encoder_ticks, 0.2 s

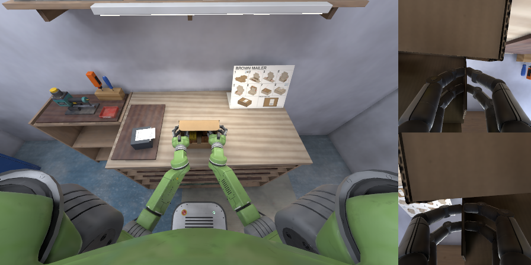R joints -24 -33 40 79 -60 -35 -4, 566 -106 114, 97 -8 -22, 9 99 6, 0, tips 17 -9 129, 18 5 130, -18 6 130, -18 -9 130. L joints -26 -26 22 95 -55 -39 -8, 550 109 119, 97 9 -22, -10 99 -5, 0, tips 19 7 146, 18 -5 145, -18 -5 146, -18 7 145. Torso joints 734. Base. Head 0 57. Camera 95 1 773, 55 0 -84, 0 -100 0
1772,1674,2506,2952,1364,1652,1999,0,17,-9,129,18,5,130,-18,6,130,-18,-9,130,1755,1749,2296,3133,1422,1605,1952,0,19,7,146,18,-5,145,-18,-5,146,-18,7,145,734,0,0,2048,2049,2696

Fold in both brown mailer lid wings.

1775,1705,2431,2971,1235,1679,2109,0,18,6,118,18,-19,110,-18,-18,110,-18,15,111,1758,1766,2244,3132,1295,1645,2060,0,19,-21,128,18,30,118,-18,35,114,-18,-30,118,734,0,0,2048,2049,2695
